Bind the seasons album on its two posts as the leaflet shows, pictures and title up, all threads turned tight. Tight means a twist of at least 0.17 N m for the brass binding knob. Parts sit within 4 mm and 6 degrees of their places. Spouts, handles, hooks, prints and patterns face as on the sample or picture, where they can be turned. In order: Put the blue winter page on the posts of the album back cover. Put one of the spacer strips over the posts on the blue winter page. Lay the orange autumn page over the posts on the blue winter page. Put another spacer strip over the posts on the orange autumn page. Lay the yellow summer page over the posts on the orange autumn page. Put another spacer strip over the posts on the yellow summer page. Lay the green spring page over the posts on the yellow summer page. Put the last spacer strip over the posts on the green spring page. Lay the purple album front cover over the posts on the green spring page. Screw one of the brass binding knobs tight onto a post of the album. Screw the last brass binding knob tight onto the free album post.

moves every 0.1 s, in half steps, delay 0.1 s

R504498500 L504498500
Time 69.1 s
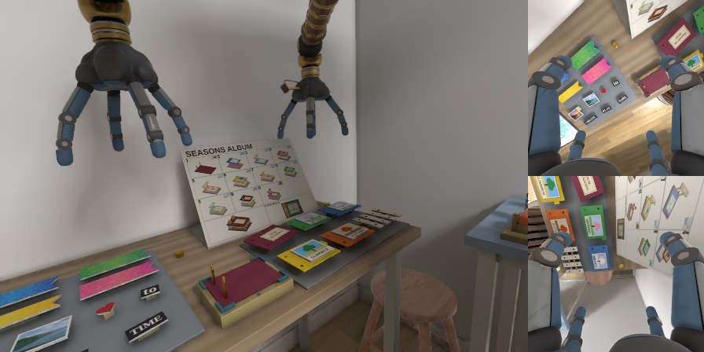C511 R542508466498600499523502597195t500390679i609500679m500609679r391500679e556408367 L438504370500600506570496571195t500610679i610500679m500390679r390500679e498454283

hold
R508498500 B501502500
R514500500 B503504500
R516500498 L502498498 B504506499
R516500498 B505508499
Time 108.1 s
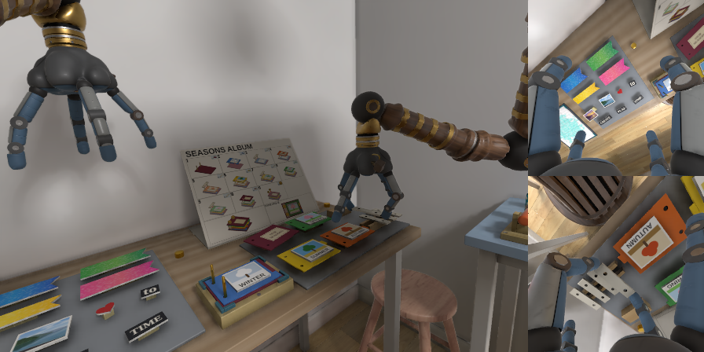C511 R571564418500600500440500580085t500447679i641500662m500552678r360500662e668528409 L416504371500600506571496570195t500610679i610500679m500390679r390500679e444479277

R478494483502500510500
R457492467507500518500e492506492
R439488454509500524500
R426486446509500530500e479522455
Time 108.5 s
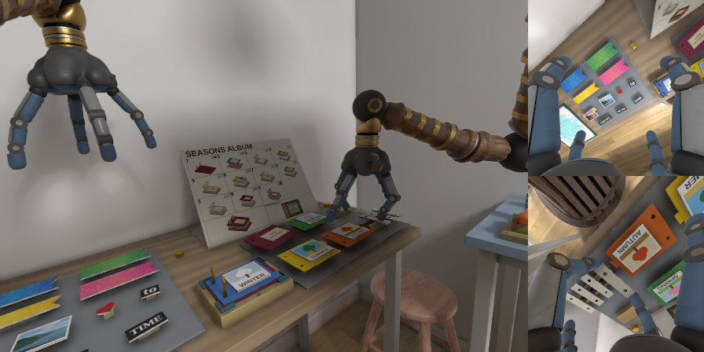C511 R563562413490599503441492580085t500447679i641500662m500552678r360500662e666530407 L417504371500600506571496570195t500610679i610500679m500390679r390500679e444479277

R418486440509500532500e476528431
R416486440509500530500e470524439
R416488440507500526500e462522443
R414492442501500520500
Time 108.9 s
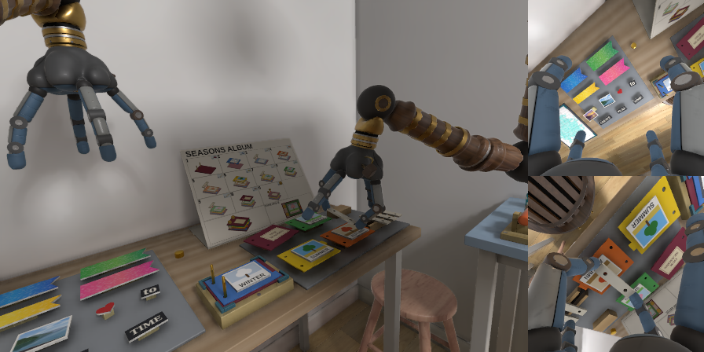C511 R544559400469595509445474579085t500447679i641500662m500552678r360500662e659535393 L416504371500600506571496570195t500610679i610500679m500390679r390500679e444479277

R412496442496500514500e430522440
R412498440494498508500e420520432
R412496442494498506500
R414498442494498506500
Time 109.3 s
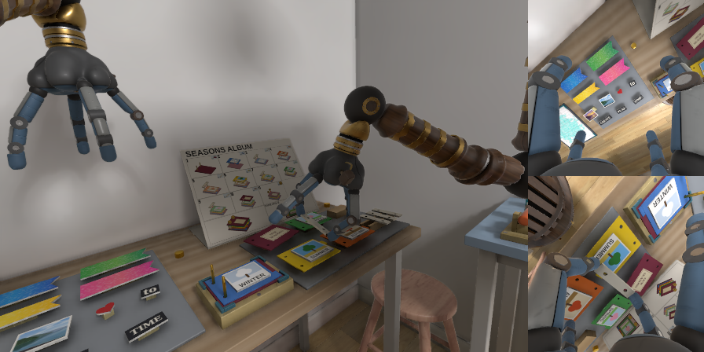C511 R523559387461592507447472580085t500447679i641500662m500552678r360500662e642540379 L416504371500600506571496570195t500610679i610500679m500390679r390500679e444479277

R414498440494500504500
R416496442494500496500
R418496444496500490500
R423496450498500484500e382476415
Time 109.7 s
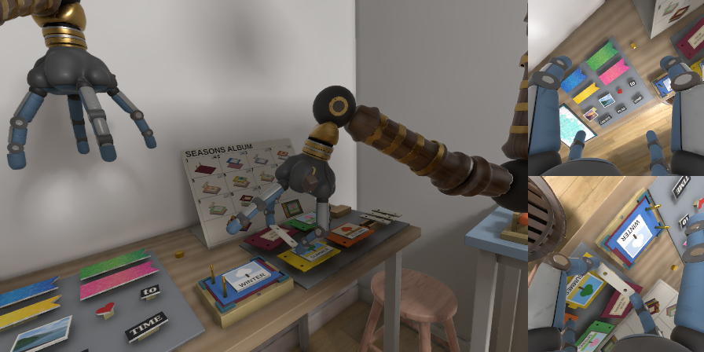C511 R504558374463593502446476581085t500447679i641500662m500552678r360500662e620538364 L417504371500600506571496570195t500610679i610500679m500390679r390500679e444479277

R433496456497500478500
R437496454497500476500
R435494458499502474500
R431494456499500472500
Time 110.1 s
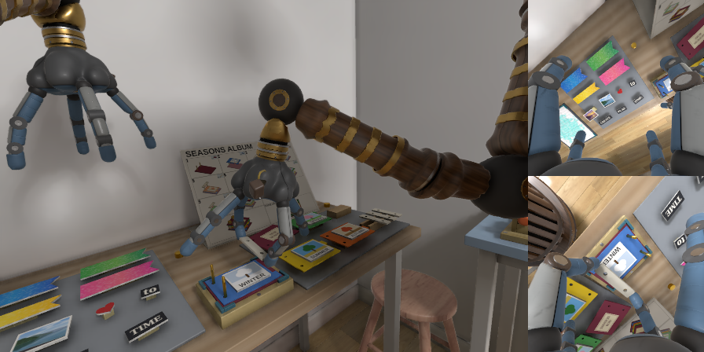C511 R488558363480598501443488581085t500447679i641500662m500552678r360500662e594529347 L416504371500600506571496570195t500610679i610500679m500390679r390500679e444479277

R437496460499500476500
R447500463499500480500
R465504475500500486500
R486504488500500494500
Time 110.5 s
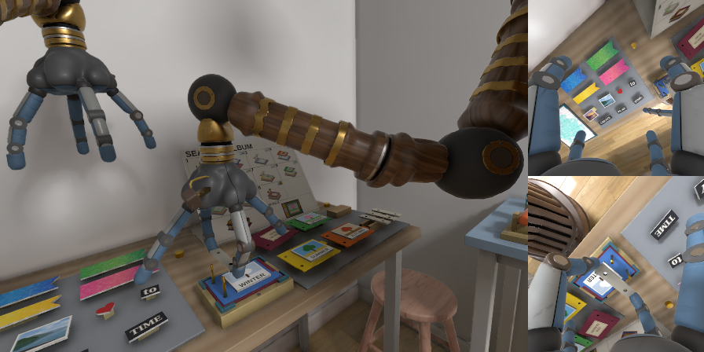C511 R475559354500600500442500581085t500447679i641500662m500552678r360500662e575516341 L416504371500600506571496570195t500610679i610500679m500390679r390500679e444479277

R498504496
hold
hold
hold
